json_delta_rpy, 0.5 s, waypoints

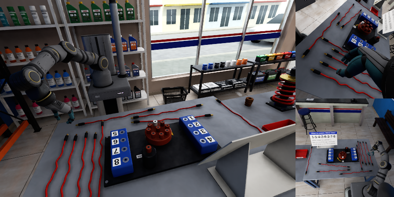R 513 -150 172, -27 -32 -91, 14 92 -36, 28, tips 13 19 105, 18 60 105, 3 60 106. Base. Camera 1090 103 531, -86 19 -48, 24 97 -5

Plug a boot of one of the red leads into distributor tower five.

{"arm": {"position": {"x": -40.6, "y": -50.9, "z": -121.2}, "rotation": {"roll": 23.0, "pitch": -9.7, "yaw": 9.3}, "thumb": {"thumb_x": -0.5, "thumb_y": -0.3, "thumb_z": -0.4}, "index": {"index_x": 0.0, "index_y": 0.2, "index_z": 0.0}, "middle": {"middle_x": 0.0, "middle_y": -0.1, "middle_z": 0.0}}}
